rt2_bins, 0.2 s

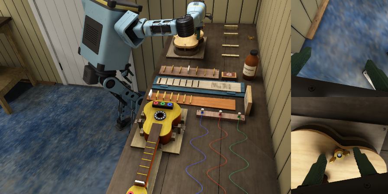R 467 -395 994, 0 0 -100, -55 -84 0, 54. L 260 272 361, 38 -36 -85, -70 -72 -1, 110. Base. Camera -680 -1447 1825, 40 63 -66, 79 -60 -10

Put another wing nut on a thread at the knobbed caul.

0 129 128 143 127 123 140 129 128 128 128 128 128 128 0 128 128 128
